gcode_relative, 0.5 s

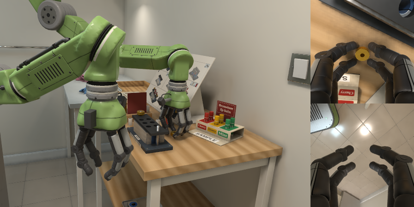R 495 -276 74, 0 0 -100, 98 -21 0, 28, tips 18 -22 147, 18 22 147, -18 22 147, -18 -22 147. L 629 102 19, 0 0 -100, -80 61 0, 19, tips 18 17 146, 18 -17 147, -18 -18 146, -18 18 147. Base. Camera 649 -741 346, -11 96 -26, 99 12 4

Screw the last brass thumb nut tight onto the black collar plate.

T1 G91 G1 X0.0 Y0.0 Z0.0 A0.0 B0.0 C0.0 S28.4
T2 G91 G1 X0.1 Y-0.5 Z-1.9 A0.0 B0.0 C0.0 S1.9
T2 M100 (thumb) 0.0 -7.4 0.0
T2 M100 (index) 0.0 6.9 0.1
T2 M100 (middle) 0.0 6.6 0.1
T2 M100 (ring) 0.0 -6.9 0.1
